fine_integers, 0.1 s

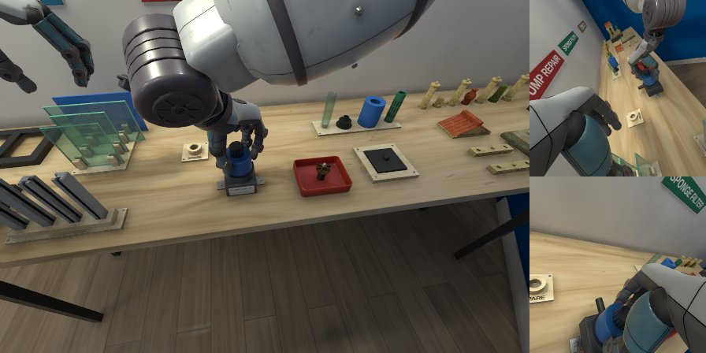R 580 83 941, 0 1 -100, 87 -49 -1, 48, tips 21 21 153, 30 91 155, 5 88 155. L 613 417 1086, 0 1 -100, -42 91 1, 64, tips 21 -16 153, 30 -100 155, 5 -100 155. Camera 245 5 1267, 66 4 -75, 7 -100 0
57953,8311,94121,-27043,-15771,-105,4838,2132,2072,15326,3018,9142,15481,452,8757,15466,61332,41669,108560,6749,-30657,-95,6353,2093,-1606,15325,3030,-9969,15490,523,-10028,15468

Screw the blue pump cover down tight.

57867,8472,93921,-30109,-8919,-83,3333,2787,6576,13934,2965,5997,14558,661,7152,14937,61401,41680,108559,6747,-30655,-74,6382,2101,-1585,15324,3026,-9948,15488,526,-10034,15464
